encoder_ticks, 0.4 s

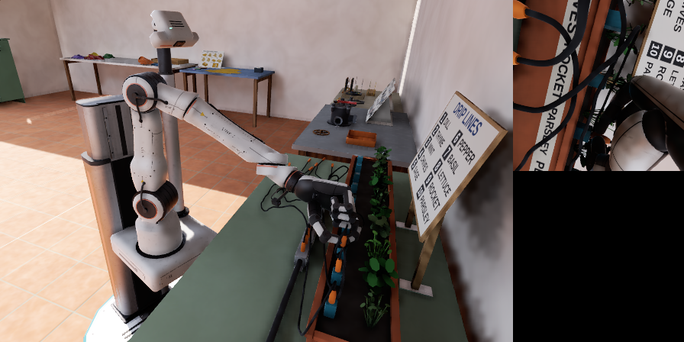R joints -30 -4 126 -120 33 42, 653 167 948, 74 -55 -40, 61 80 3, 0, tips 23 53 154, 26 79 157, 9 64 89, -14 61 79, -31 59 72. Torso joints 306. Base. Camera 882 -432 1420, -60 68 -43, 74 67 3
1702,1998,3479,678,2426,2521,0,23,53,154,26,79,157,9,64,89,-14,61,79,-31,59,72,306,0,0,2048

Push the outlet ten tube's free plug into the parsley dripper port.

1701,1998,3474,702,2424,2498,0,26,68,147,29,63,148,9,64,89,-15,62,79,-30,59,73,306,0,0,2048
